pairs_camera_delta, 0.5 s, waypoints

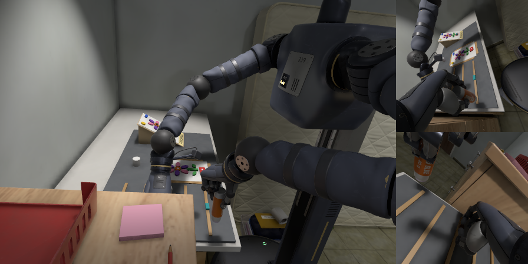R -101 250 660, -9 91 40, 5 40 -91, 3, tips 17 33 107, 19 57 108, 7 44 69, -10 41 61, -21 40 55. L 57 178 603, -9 91 40, 43 40 -81, 22, tips 16 -30 124, 23 -67 125, 6 -67 125, -10 -43 56, -22 -42 51. Base. Camera 531, 9 -91 -40

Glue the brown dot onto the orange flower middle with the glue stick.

R: position x=+6 y=-45 z=+69 rotation rx=-1.2 ry=+11.3 rz=+4.8 grip=-2 thumb thumb_x=+0 thumb_y=+2 thumb_z=-1 index index_x=+0 index_y=-3 index_z=-2 middle middle_x=+0 middle_y=+0 middle_z=+1 ring ring_x=+0 ring_y=-1 ring_z=+1 little little_x=+0 little_y=+0 little_z=+0 | L: position x=+0 y=+0 z=+0 rotation rx=+0.3 ry=+0.0 rz=-0.7 grip=-15 thumb thumb_x=+2 thumb_y=-26 thumb_z=-10 index index_x=-1 index_y=+14 index_z=-4 middle middle_x=+0 middle_y=+12 middle_z=-4 ring ring_x=+0 ring_y=+0 ring_z=+0 little little_x=+0 little_y=+0 little_z=+0 | base forward=+1 left=+0 turn_left=+0.0
